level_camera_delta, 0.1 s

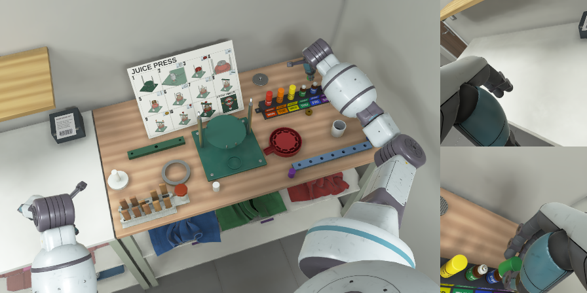R 354 1227 1130, 20 98 -1, 5 0 100, 17, tips 22 39 152, 34 76 154, 9 76 154. L -512 1115 449, 0 100 0, 91 0 -41, 119, tips 21 14 152, 30 -130 154, 6 -130 154. Base. Camera 1406, -1 84 54, 100 1 0

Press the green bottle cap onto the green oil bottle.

R488509505501499501485t502520494i499490497m499489496 L501500500500500500500t500500500i500500500m500500500 B500500500
